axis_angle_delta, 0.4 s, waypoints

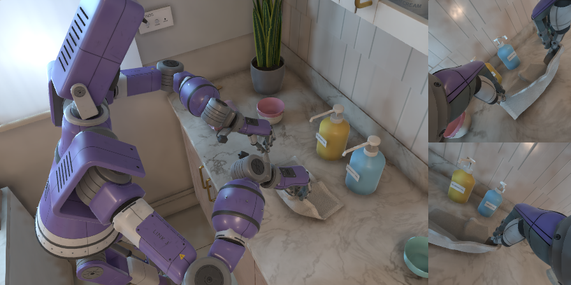R 522 -255 143, 24 -2 -97, 96 -16 24, 0, tips 15 36 126, 23 48 125, 4 49 126, -13 47 122. L 521 -66 144, 23 -7 -97, -92 31 -24, 0, tips 14 -36 126, 20 -50 125, 4 -51 126, -12 -47 122. Camera 131 -775 983, 21 68 -70, 92 -38 -9

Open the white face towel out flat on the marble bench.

right position: -5.7 -0.1 -6.6; rotation: 0.07 0.55 -0.83 10.7; thumb: 0.1 1.9 -0.7; index: -0.2 -0.9 -0.4; middle: 0.1 -0.6 -0.3
left position: -5.7 0.1 -6.6; rotation: 0.30 0.94 -0.14 6.0; thumb: 0.2 -2.1 -0.7; index: 0.0 1.1 -0.4; middle: 0.1 0.5 -0.2; ring: 0.0 0.0 0.0
